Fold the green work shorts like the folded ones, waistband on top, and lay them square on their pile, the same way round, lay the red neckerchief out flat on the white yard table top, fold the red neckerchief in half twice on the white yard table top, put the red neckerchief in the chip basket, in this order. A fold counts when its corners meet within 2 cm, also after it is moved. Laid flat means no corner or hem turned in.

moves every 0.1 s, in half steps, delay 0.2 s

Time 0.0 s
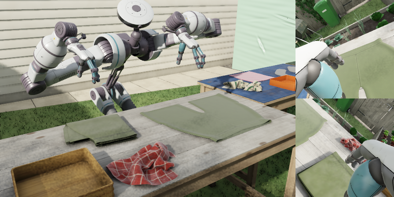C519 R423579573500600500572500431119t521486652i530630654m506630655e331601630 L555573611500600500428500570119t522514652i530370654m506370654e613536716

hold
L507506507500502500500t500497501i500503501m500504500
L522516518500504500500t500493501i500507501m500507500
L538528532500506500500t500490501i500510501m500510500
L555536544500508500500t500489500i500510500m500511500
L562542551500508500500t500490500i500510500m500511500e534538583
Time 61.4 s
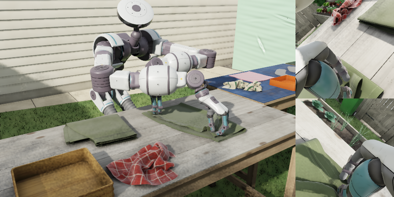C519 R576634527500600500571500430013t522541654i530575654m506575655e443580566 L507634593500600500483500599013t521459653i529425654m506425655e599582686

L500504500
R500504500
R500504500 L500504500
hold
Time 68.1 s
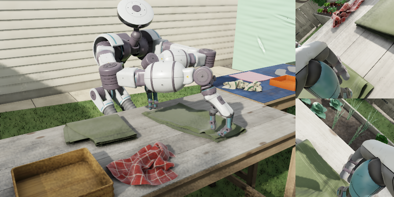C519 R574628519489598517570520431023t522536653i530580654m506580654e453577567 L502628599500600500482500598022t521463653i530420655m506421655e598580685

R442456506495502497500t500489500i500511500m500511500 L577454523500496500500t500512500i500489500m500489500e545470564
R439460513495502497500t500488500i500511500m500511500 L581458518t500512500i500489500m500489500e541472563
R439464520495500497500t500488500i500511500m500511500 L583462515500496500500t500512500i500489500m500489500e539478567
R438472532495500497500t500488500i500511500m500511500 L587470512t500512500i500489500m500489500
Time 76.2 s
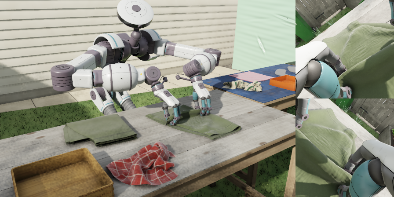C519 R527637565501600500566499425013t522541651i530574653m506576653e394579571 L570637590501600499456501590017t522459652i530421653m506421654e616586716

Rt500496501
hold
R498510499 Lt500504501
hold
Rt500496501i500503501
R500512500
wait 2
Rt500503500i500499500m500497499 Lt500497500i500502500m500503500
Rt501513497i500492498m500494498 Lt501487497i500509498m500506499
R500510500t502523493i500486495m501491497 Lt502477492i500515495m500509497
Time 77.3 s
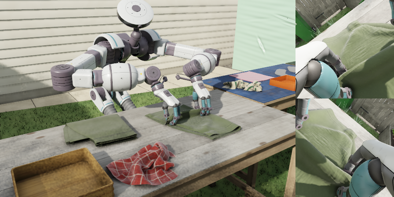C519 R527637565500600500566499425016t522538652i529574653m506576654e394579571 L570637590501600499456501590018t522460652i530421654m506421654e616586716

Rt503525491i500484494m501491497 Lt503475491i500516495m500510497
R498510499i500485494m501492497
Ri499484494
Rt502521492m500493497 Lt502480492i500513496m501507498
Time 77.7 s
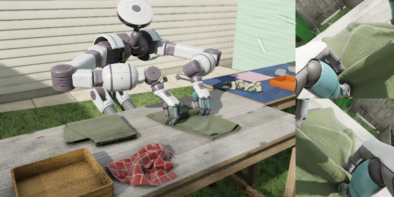C519 R527637565500600500566500425004t523546651i530571653m506570653e394579571 L570638590500600499456501590003t522452650i530428652m506427652e616586716

R500512500i499483494m500492497 Lt502479492m501508498
Rt502522492 Li499514495
R498510499i500483494m500492497 Lt502478491i499514495m500508497
Ri500482494m500492497 Lt502477491i499515495m500509497
Rt502523491 L502512501
Rt502524491i499482493m501491497
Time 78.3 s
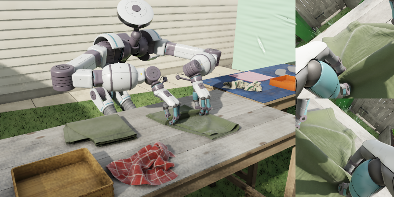C519 R527637565501600500566499425004t523546651i530571654m506569653e394579571 L570638590500600499456501590002t522452651i530429653m506429653e616586716

Ri499481493 L502510501t502476490i499516494m500509496
Rm501491496
Rt502525490i499481492 Lt502475490i500516494
Rt502526490m500490496
Ri499481492 Lt503475490
Lm501510497
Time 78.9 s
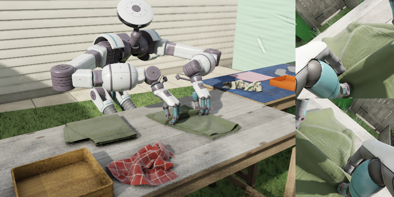C519 R527637565501600500566499425003t522545652i529569654m507568654e394579571 L570637590500600499456501590001t522452652i529429653m505430653e616586716

hold
Li499517493m501510496
Lt502474489
Rt502527490
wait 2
R500502500i498480492m501490495 L501500498
R500490500 L501488498
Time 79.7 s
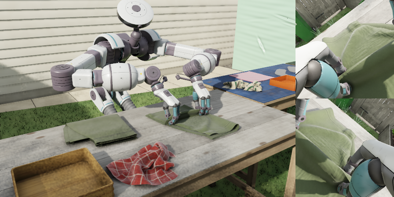C519 R527637564501600500566499424003t523545652i531569654m506568654e394579571 L570637590501600499456501590001t523452652i530429653m506430654e616586716

R500472500m500489495 L500470500
R500454500t502527489i499479491m500489495 L500454500
R499444502 L500444500e504466498
R500446500 L500444500
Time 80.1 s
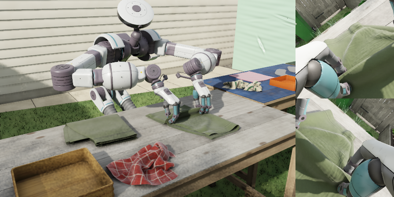C519 R527633564500600500566500425003t522545652i529570655m506567654e394579571 L570634590500600500455500590001t523452652i530429653m506431654e616585716

R500448500 L500446500
R501448498 L500450500
R501446498e507478497 L501448498
R500446500t503528489 L500448500
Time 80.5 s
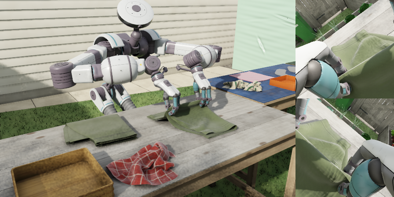C519 R527623565500600500566500425003t522545652i528570655m506567654e394576571 L570623590500600500455500590001t523452652i530429653m506431654e616579715

R500452500 L500450500
R500460500 L500458500
R501468498 L501468498e499476494
R501478498 L500478500
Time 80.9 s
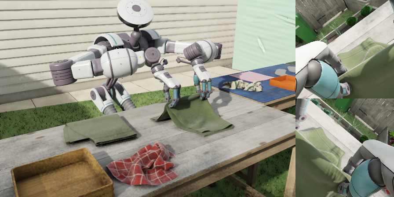C519 R527613565500600500566500425003t522545652i528570655m506567654e395572570 L570613590500600500455501590001t523452652i530429653m506431654e616574714

R500488500i501478491 L500488500
hold
L500500500
Rm501489495
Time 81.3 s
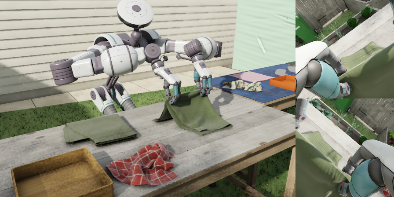C519 R527609564500600500566500425002t522545652i531569655m506567654e396571570 L570609589500600500455500590001t523452652i530429653m506431654e616570714

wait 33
R501486498498500499500 L501486498498500499500
R502470497497500498500 L502470497497500498500
R505452493493500495500 L503452492495500497500
R507442490492500494500e501480498 L504444491493500495500
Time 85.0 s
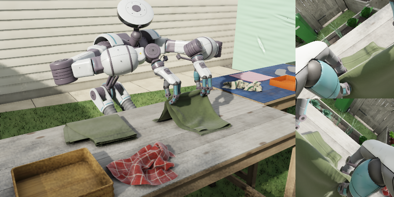C519 R527608564500600500566500425002t522545652i534567655m506568655e396571570 L570608589500600500455501590001t523452652i530429653m506431654e616570714

R509438487491500496500 L508438486492500494500
R510438483491500496500 L510438483489500495500e500470500
R512442479492500494500 L512440479489500495500e496466495
R515442476490500493500 L513442478490500493500
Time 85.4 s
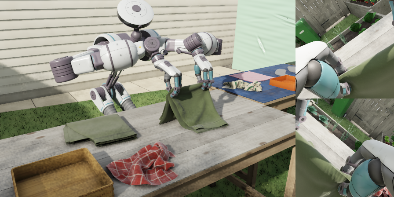C519 R529597562503600495565494425002t522545652i534567655m506568655e397568570 L571598587503600495456506589001t523452652i530429653m506431654e616566713

R516442474490500493500 L513442475490500493500
R517444473487500494500 L517446473489500495500
R518448471487500494500 L519448469487500494500
R520450468487500494500 L520452468487500494500
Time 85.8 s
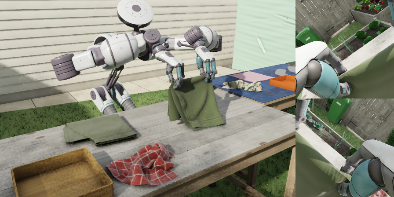C519 R532586557507599488565486425002t522545652i534567655m506568655e399565569 L574586582507599488456514589001t523451652i530429653m506431654e615560712

R521454463487500494500 L521454463489500492500e494480491
R522456462487500494500 L523456460489500492500e492480487
R525458459489500492500 L525458459487500494500e492482487
R525460459489500492500t503528489 L525460459487500494500
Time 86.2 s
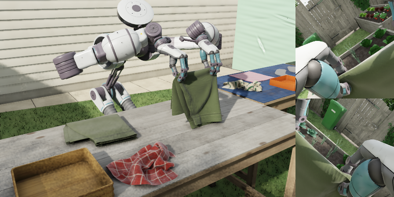C519 R536576550512597480564478427002t522545652i534568655m506568655e402563568 L578576575511597481457522587001t523451652i530429653m506431654e614557710

R522466462490500493500e514488498 L522466462489500495500
R519472467492500494500 L520472465492500494500
R514478473492500497500 L517478473493500495500
R509486480494500498500 L511484481495500497500
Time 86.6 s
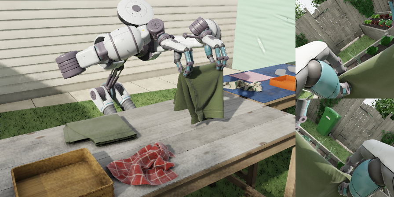C519 R541568542516595474563470429002t522546652i534568655m506568655e406562567 L583568567515595474458531585001t523451652i530429654m506431654e612554706

R506492492
L501496498
R500498500 L499498502498500499500
hold
